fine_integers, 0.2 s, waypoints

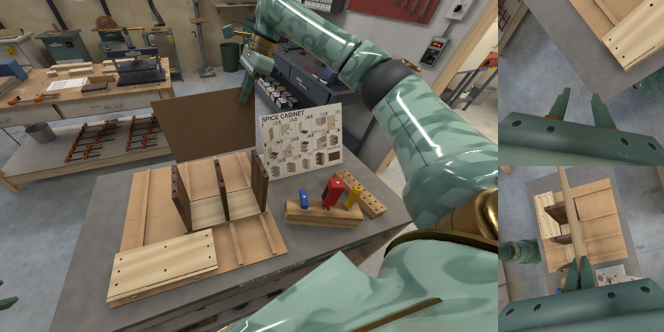R 549 -283 1309, 9 38 -92, 97 -24 0, 3. L 428 360 1087, 39 0 -92, -84 -41 -36, 40. Base. Head -30 45. Camera 93 -41 1554, 61 -35 -71, -50 -87 0
54914,-28345,130914,-22492,-17682,-4545,256,42837,35961,108715,-24182,15618,-4966,4012,0,0,0,-5247,7857

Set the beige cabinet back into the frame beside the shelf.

54993,-27957,129727,-22539,-17666,-4487,0,42826,35965,108726,-24327,15456,-4940,4012,2,2,1,-5219,7853
